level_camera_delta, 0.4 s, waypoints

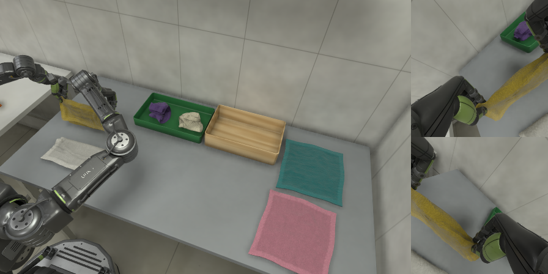R -409 804 871, -3 99 -11, 23 12 97, 2, tips 15 29 124, 21 47 125, 2 47 125, -13 47 121, -28 49 109. L -604 804 939, -5 99 -11, -41 -12 -90, 0, tips 16 -33 124, 21 -48 125, 3 -45 124, -13 -47 122, -28 -49 109. Base. Camera 972, 2 74 67, 100 -3 0

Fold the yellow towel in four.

R489505463495499502498t503535485i498482491m503491495r500501500l500501500 L488505462494500502500t503468486i497518491m502506496r500500500l500499500 B500500500
